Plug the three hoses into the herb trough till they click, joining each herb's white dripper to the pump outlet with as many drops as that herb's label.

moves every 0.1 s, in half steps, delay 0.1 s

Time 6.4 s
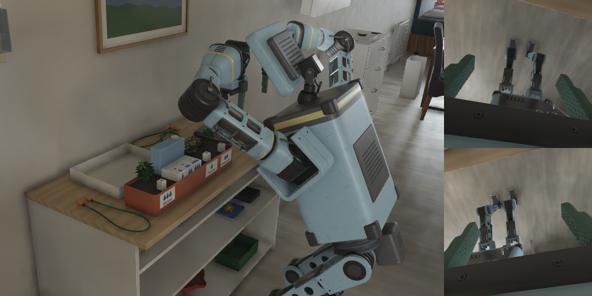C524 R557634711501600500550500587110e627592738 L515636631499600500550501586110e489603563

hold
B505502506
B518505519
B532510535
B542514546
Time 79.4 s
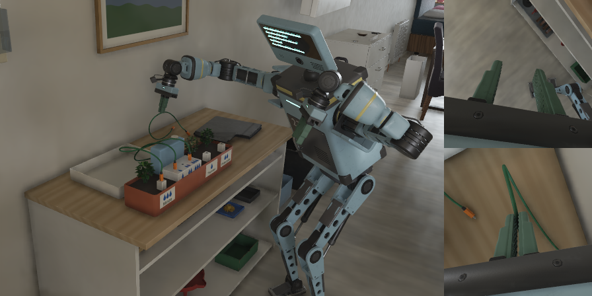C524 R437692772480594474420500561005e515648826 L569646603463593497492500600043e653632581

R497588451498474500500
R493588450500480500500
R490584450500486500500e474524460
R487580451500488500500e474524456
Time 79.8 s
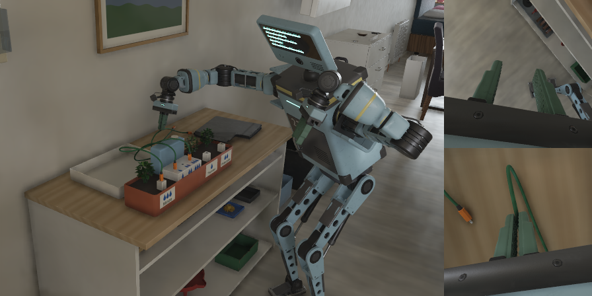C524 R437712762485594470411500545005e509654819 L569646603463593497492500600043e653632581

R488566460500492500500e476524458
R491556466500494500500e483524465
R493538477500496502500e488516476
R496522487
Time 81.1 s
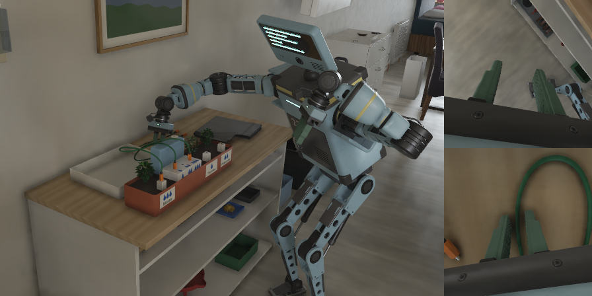C524 R434727752487594469408500539020e505659810 L569646603463593497492500600043e653632581

R502488500500500500507
R506468501
R514450498509500495505
R528442492526496488500
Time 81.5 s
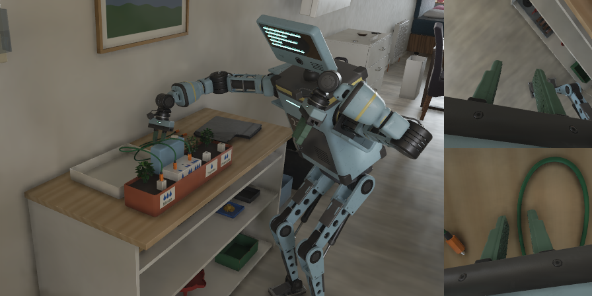C524 R436721752488595471408500539032e506657812 L569646603463593497492500600043e653632581

R538446490539494484504
R546456489545494483500
R550466490547494481503
R554476490547494481500e479474442
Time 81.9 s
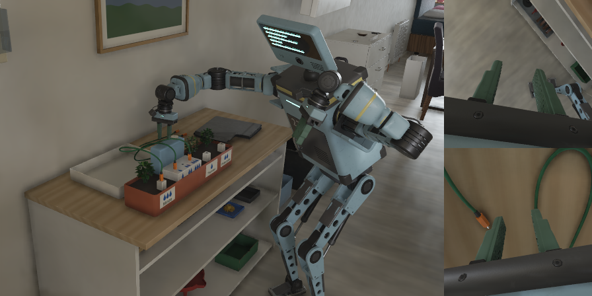C524 R445711750501600502406500534039e501651802 L569646603463593497492500600043e653632581

R554484488547494483503
R550492488547494485500
R544502489545494485500
R536512489543494484500
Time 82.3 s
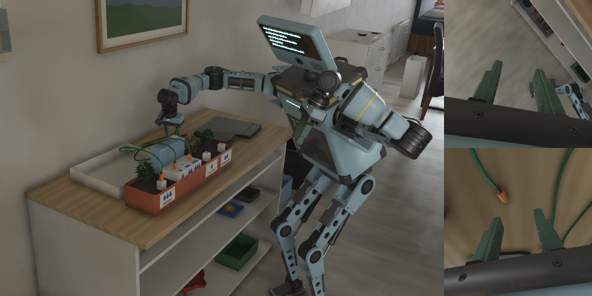C524 R456710748511593535405500530042e497648789 L569646603463593497492500600043e653632581

R526520492534494487500e490500432
R515524494521496493500e497498457
R508518499509498497500e497502479
R504510501502500498500e501502496
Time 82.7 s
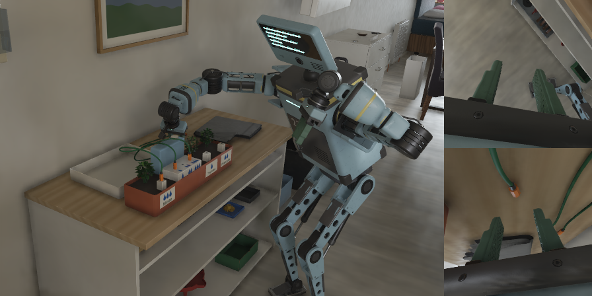C524 R460714747515584552404501528042e496649779 L569647603463593497492500600043e653632581

R500502500
hold
hold
R500512500500500500488
R498522502498498502500
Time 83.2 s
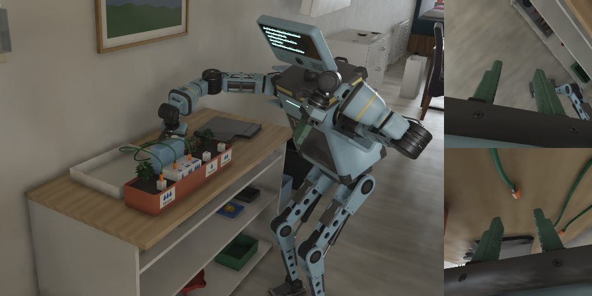C524 R460714747516584552404501528042e496649779 L569646603463593497492500600043e653632581

R498532502496498501500
R498536502495498503500
R498534502
R500530500498498502500
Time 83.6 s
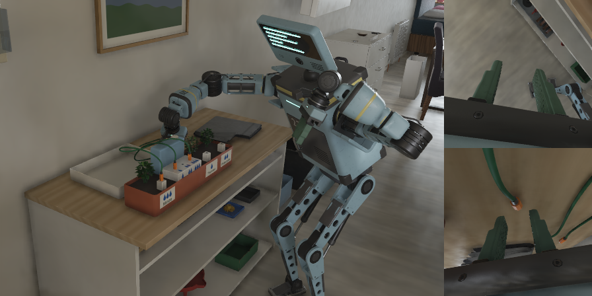C524 R460721747513586550404500526030e496652779 L569646603463593497492500600043e653632581

R500522500
R500514500
hold
hold
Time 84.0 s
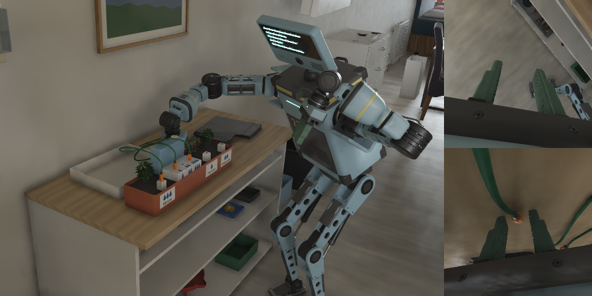C524 R460726747513586550403500526030e496654779 L569646603463593497492500600043e653632581

R500500500500500500470
hold
hold
hold
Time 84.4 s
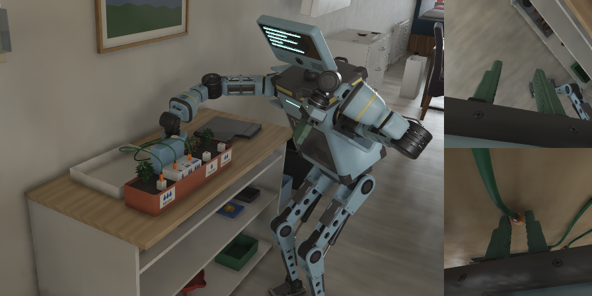C524 R460726747513586550403500526013e496654779 L569646603463593497492500600043e653632581

hold
hold
R500482500
R500460500500500498500
R500426500e500458510
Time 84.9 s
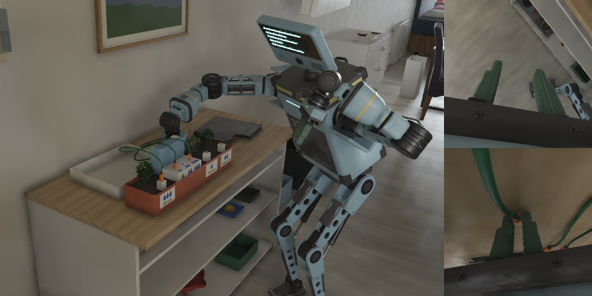C524 R460723747513586550403500526012e496652780 L569646603463593497492500600043e653632581

R500400500498502500500e500438512
R502384498494508501500e506412515
R505388497490516502500e509420520
R507402491481526507500e511444532
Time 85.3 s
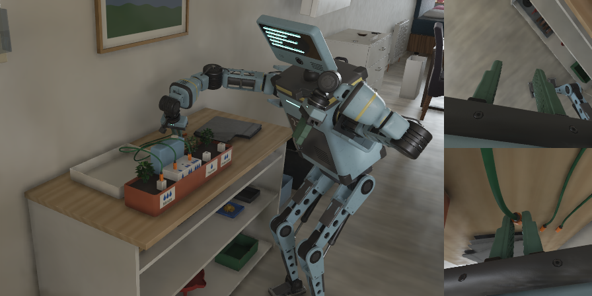C524 R460701747514588546404500529012e497636783 L569647603463593497492500600043e653632581

R512422486476536510500e514464543
R516434478474540514500
R521444471473540516500
R524448461475540518500
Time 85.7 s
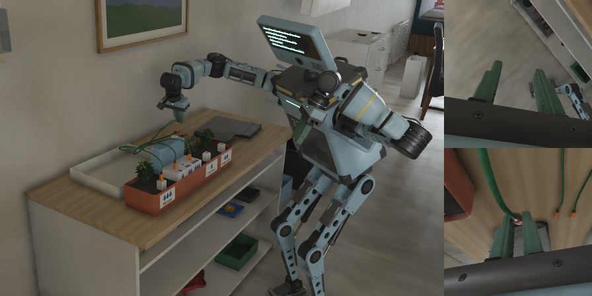C524 R463685743516595525416500554012e500630793 L569647603463593497492500600043e653632581

R527456456477540521500
R530464450476540523500
R531472446478540523500e512482524
R531478442480540523500e508486513
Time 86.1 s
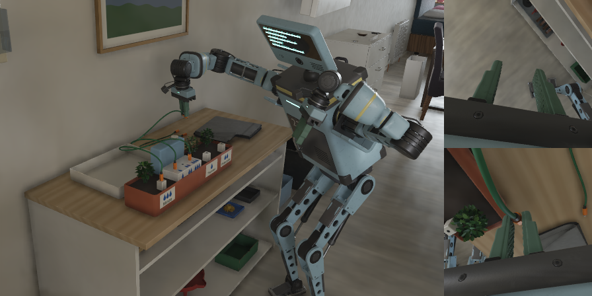C524 R469676733505600504435500576012e503627799 L569646603463593497492500600043e653632581

R533482440484540526500e504490503
R533488440486540528500
R534490438485540530500
R534492436487540530500
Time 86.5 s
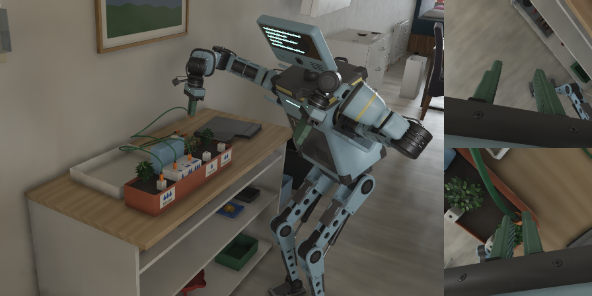C524 R477672720485599493461500592012e503624798 L569647603463593497492500600043e653632581

R532492436491542531500
R532492436493542531500e497462429
R532494436495540532500e501458415
R532500436497540532500
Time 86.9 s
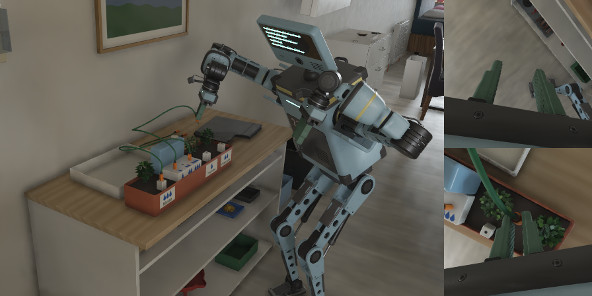C524 R484670706461592496490500599012e503616783 L569646603463593497492500600043e653632581

R534510436499540530500
R535528433502534527500e516480371
R537552431503526521500e520496372
R526570451502514510500e510520408
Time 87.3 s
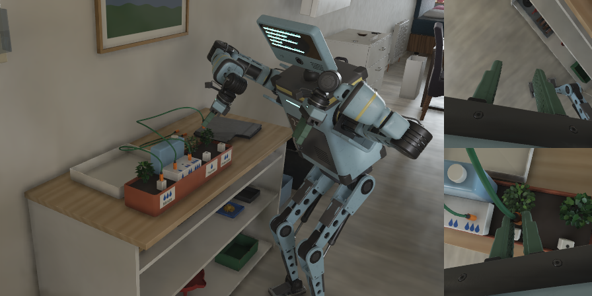C524 R492675692443582510517500599012e506613756 L569646603463593497492500600043e653632581

R512576478499504504500e497536453
R503558496e493530483
R502536502e495518493
R502516500
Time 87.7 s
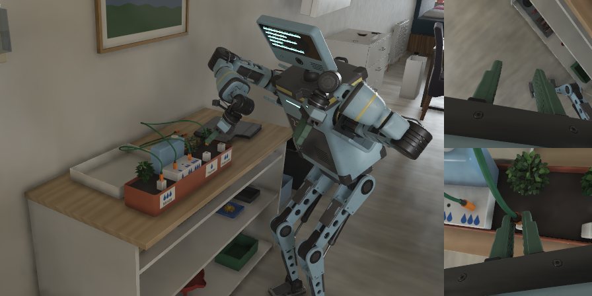C524 R494689687441580512521501598012e505619750 L569646603463593497492500600043e653632581

R500504498
hold
hold
hold
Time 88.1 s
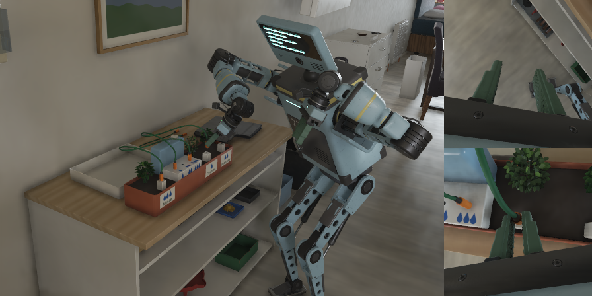C524 R495690687441580512521501598012e505619750 L569646603463593497492500600043e653632581

hold
hold
hold
hold
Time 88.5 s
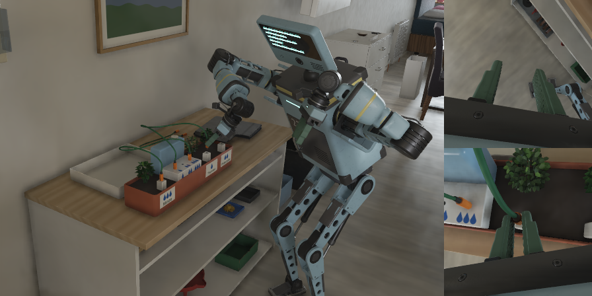C524 R495690687441580512521501598012e505619750 L569646603463593497492500600043e653632581

hold
hold
hold
hold
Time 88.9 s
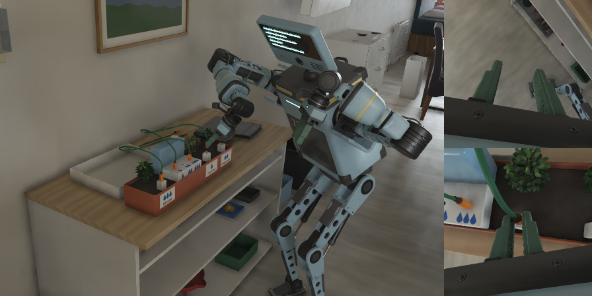C524 R495690687441580512521501598012e505619750 L569646603463593497492500600043e653632581

R500514502
R499526504
R499530504
R500526502
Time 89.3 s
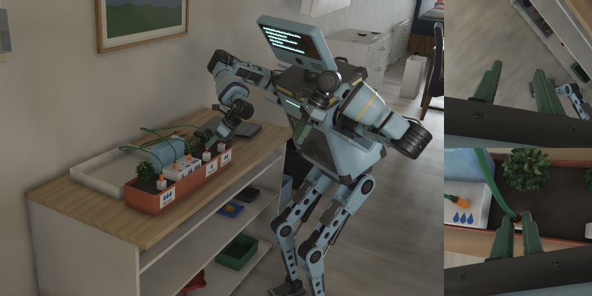C524 R494693688441580512521501598012e504621749 L569646603463593497492500600043e653632581

R500516500
hold
R500512500501500496500
hold
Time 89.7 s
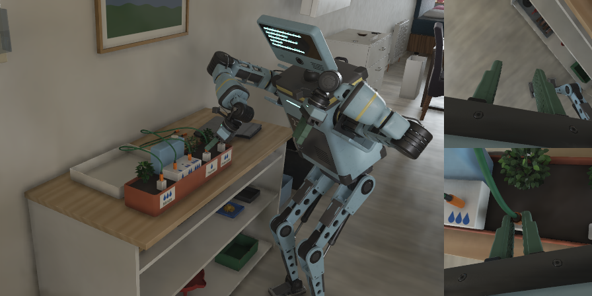C524 R494695688440579512521501598012e504622749 L569646603463593497492500600043e653632581

hold
R502516502
R502522502
R502526500
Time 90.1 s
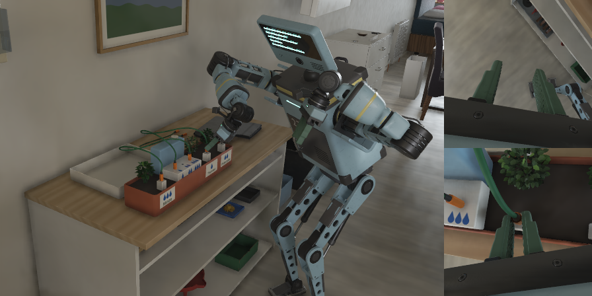C524 R494695688440579512521501598012e504622749 L569646603463593497492500600043e653632581

R502530500
R502532500
R500534500
hold
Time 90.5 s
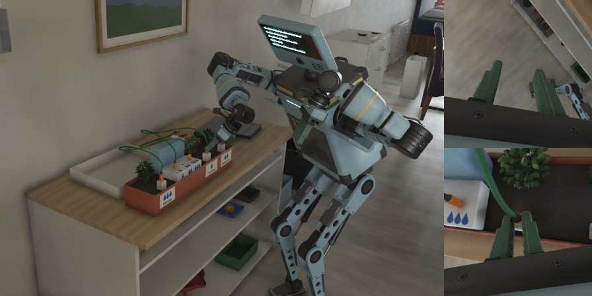C524 R494695688438578513521501598012e504623748 L570646603463593497492500600043e653632581

hold
hold
hold
R502516500
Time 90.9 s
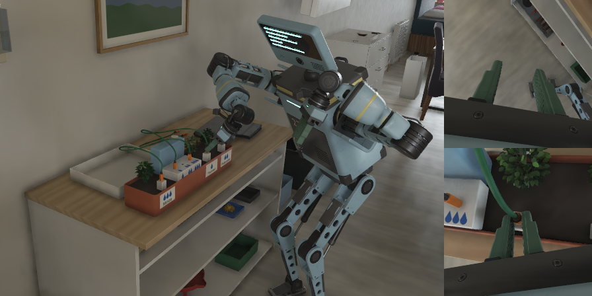C524 R494696688439578513521501598012e504623748 L569646603463593497492500600043e653632581

R502506500
R502498500
R502494500
hold
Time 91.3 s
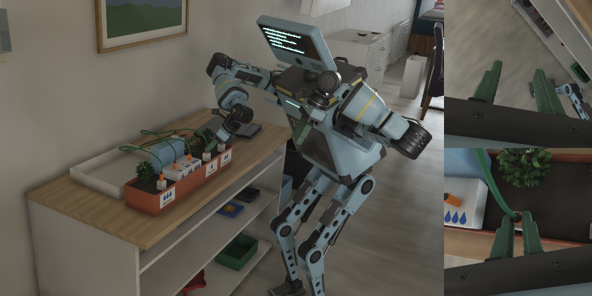C524 R494696688441580512521500598012e504623749 L569647603463593497492500600043e652632581

hold
hold
hold
R502496500500500500510
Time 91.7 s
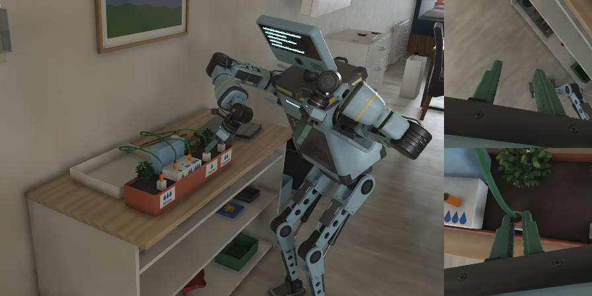C524 R494696688441580512521501598012e504623749 L569646603463593497492500600043e653632581

R500500500500500500512e502494498
hold
R502500498
R519492495
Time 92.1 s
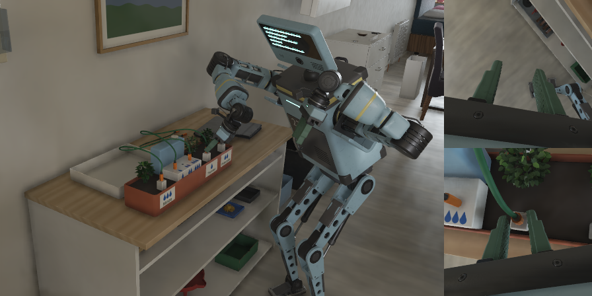C524 R494696688441580512521501598024e504622749 L569646603463593497492500600043e653632581

R540478492500498500504
R556446488
R562414489498498498500e523448495
R544404515498492488500e513446536
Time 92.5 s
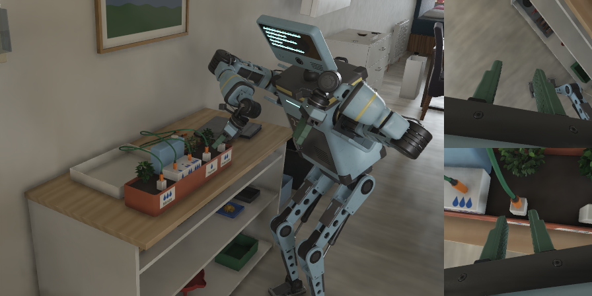C524 R505685686442581511519501598028e507616747 L569646603463593497492500600043e653632581

R517414547497488477504e492462590
R490448579497482467500e478490632
R473482599496478463500
R463504606498476459500
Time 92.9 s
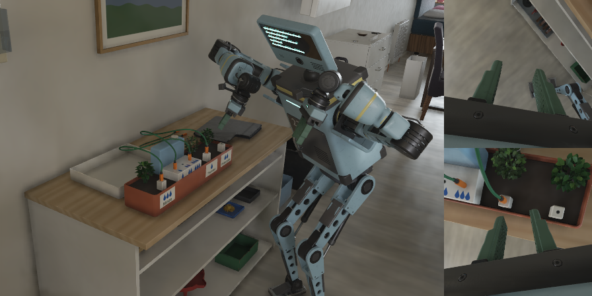C524 R505673700459591502506501600032e504613773 L569646603463593497492500600043e653632581

R462512603500476460503
R462514603502478460500
R462514603504476458500e517546612
R460516603506476458500
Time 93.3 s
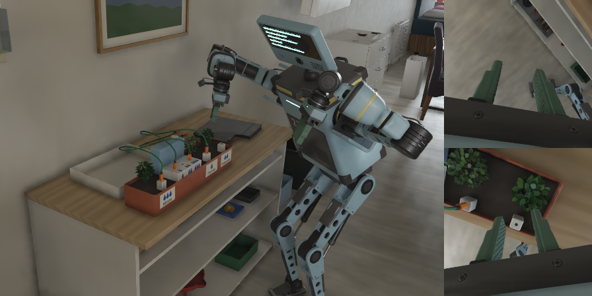C524 R497675723489599498489501599035e504625802 L569646603463593497492500600043e653632581

R460516603508476461503
R460516601510476461500
R460514603510474459500
R458514603512474459500e505518517
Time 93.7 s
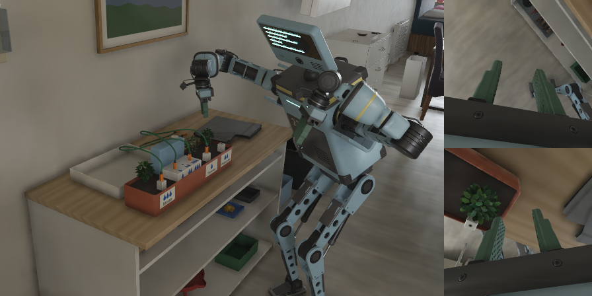C524 R487678745519598504471501596038e508633814 L569646603463593497492500600043e653632581

R458514601514476462503e501508504
R462510591515478468500e495504493
R465510582517478470500e492498485
R466512576516480472500e490480474
